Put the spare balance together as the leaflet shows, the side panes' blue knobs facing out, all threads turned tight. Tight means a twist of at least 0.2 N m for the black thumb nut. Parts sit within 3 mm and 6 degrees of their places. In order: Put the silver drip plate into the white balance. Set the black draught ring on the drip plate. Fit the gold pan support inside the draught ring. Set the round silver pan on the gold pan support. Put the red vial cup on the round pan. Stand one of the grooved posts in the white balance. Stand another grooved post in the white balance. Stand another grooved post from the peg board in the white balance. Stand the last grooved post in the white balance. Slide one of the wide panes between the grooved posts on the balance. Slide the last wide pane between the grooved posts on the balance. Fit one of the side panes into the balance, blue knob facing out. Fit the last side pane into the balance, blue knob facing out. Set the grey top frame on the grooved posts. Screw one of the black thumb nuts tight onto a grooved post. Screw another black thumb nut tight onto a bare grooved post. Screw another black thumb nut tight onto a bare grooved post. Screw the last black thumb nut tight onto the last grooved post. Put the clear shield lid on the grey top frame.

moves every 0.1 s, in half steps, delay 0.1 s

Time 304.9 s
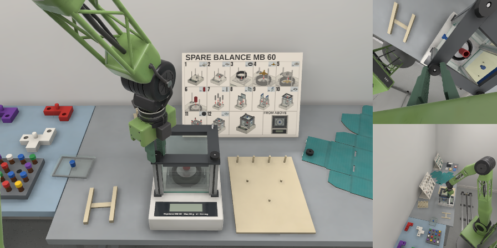C540 R480656399500600500577500564024e439504337

R498502502500582500500
R498502502500582500500
R498502502500582500500
R498502502500582500500
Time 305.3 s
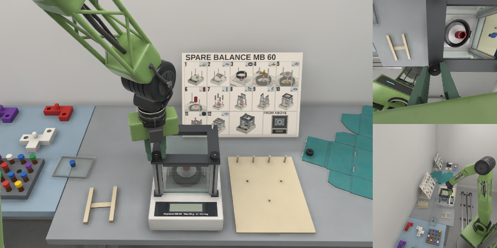C540 R480656399500600500600500508024e439504337

R498502502500580500500
R500502502500556500500
hold
R500502502500504498500
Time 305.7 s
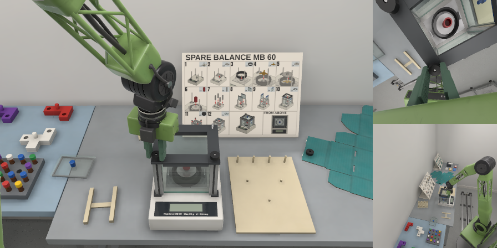C540 R480656399499600500595501469024e439504336

hold
hold
R500500500500500500500
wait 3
R500500500500496500510
R500500500500484500509
